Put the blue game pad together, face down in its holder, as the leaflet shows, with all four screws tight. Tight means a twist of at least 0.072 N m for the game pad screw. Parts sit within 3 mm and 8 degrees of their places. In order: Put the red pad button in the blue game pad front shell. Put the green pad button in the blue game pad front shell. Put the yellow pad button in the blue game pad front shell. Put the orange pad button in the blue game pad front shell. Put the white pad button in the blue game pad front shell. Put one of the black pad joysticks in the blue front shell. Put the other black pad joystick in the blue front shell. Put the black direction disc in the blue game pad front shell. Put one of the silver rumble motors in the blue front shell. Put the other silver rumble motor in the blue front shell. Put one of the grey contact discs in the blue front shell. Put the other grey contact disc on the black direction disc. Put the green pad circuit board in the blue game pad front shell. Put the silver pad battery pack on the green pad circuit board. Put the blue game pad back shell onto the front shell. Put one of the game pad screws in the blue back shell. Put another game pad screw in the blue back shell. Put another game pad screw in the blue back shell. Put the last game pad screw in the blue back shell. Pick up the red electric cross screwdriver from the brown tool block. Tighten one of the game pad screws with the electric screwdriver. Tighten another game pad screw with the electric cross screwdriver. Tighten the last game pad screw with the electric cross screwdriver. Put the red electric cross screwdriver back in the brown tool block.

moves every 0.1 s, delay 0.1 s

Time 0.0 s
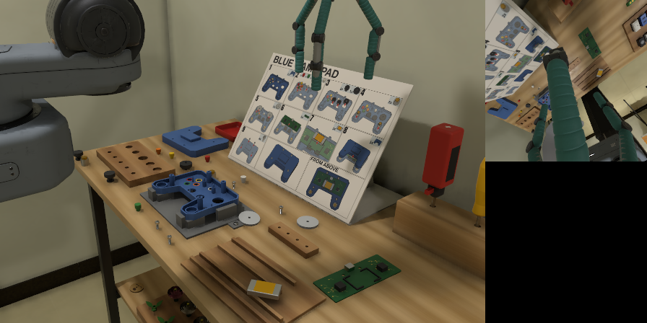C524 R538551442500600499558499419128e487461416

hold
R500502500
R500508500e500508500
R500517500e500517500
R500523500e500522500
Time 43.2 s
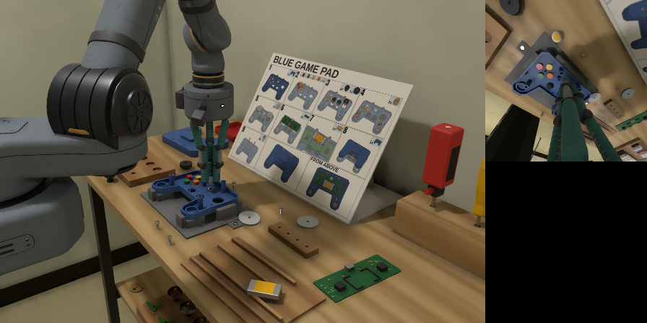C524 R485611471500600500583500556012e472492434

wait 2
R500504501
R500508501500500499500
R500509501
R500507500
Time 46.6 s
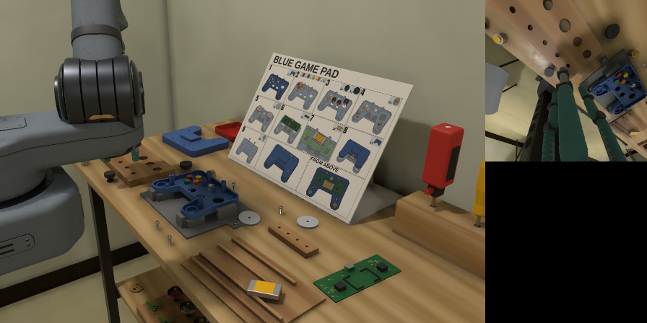C524 R431605490501600500583499556057e442489447

R478516508
R492516503
R500510500
R501504500
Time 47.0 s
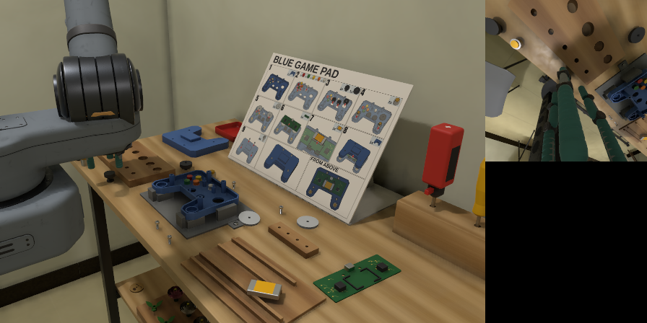C524 R422611492501600499583499556057e435494454

hold
R501500500500500501500
hold
hold
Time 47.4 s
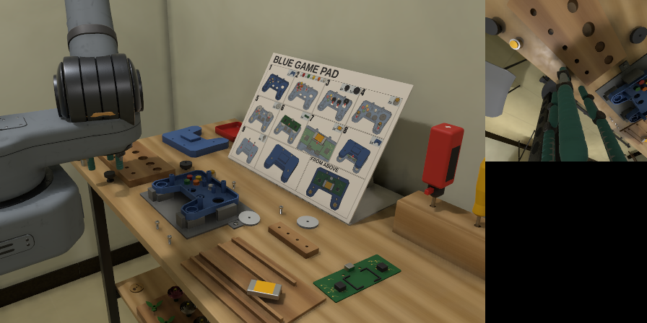C524 R423612493500600500583500556057e435494454

hold
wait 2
R500504501500500500479
R500507502
R500509502
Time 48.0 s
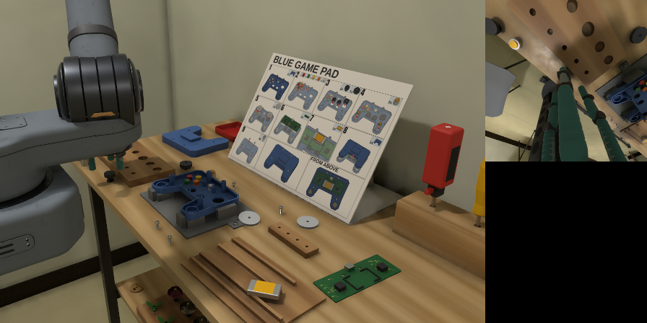C524 R423612493500600500583500556056e435495454

R500509502
R500509501
R500508501
R500506500
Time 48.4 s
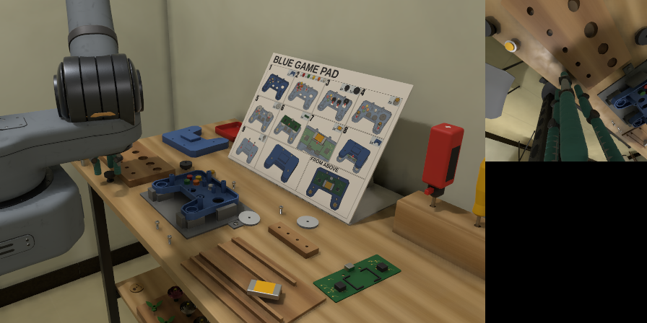C524 R423616493500600500583500556036e435497456

R500503500500501500484
hold
R500500500501499500500
hold
